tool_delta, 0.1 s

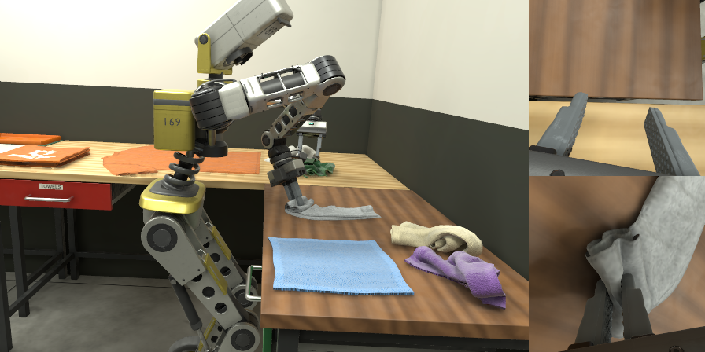R 116 362 1231, 38 87 -32, 67 -49 -56, 11. L 177 265 1565, -8 88 -46, -98 0 19, 55. Base. Camera 1184, 1 22 97, 100 -5 0

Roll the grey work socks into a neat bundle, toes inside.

R499503501503500500499 L500500500 B500500500
